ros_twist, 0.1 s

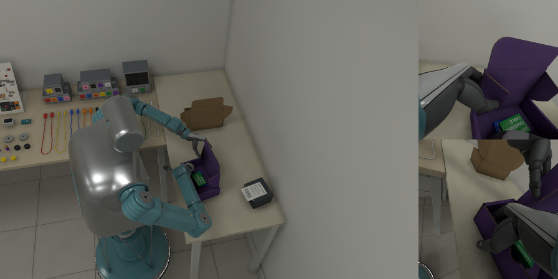R 373 45 820, -13 12 -98, 86 51 -5, 34, tips 15 22 125, 22 72 126, 4 70 125. L 488 59 936, -3 -80 -60, -100 3 0, 30, tips 13 -25 125, 21 -67 126, 4 -71 125. Base. Camera -21 -885 2387, 31 55 -78, 90 -42 6

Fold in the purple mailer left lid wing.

right_twist: {linear: {x: 0.000, y: 0.000, z: 0.000}, angular: {x: 0.00, y: 0.00, z: 0.00}}
right_gripper: {position: 0.046}
right_thumb: {thumb_x: 0.000, thumb_y: 0.000, thumb_z: 0.000}
right_index: {index_x: 0.000, index_y: 0.000, index_z: 0.000}
right_middle: {middle_x: 0.000, middle_y: 0.000, middle_z: 0.000}
left_twist: {linear: {x: 0.014, y: -0.032, z: 0.002}, angular: {x: -0.12, y: 0.04, z: 0.07}}
left_gripper: {position: 0.017}
left_thumb: {thumb_x: 0.008, thumb_y: -0.086, thumb_z: -0.020}
left_index: {index_x: 0.000, index_y: 0.045, index_z: -0.009}
left_middle: {middle_x: 0.000, middle_y: 0.024, middle_z: -0.010}
cmd_vel: {linear: {x: 0.000, y: 0.000}, angular: {z: 0.00}}
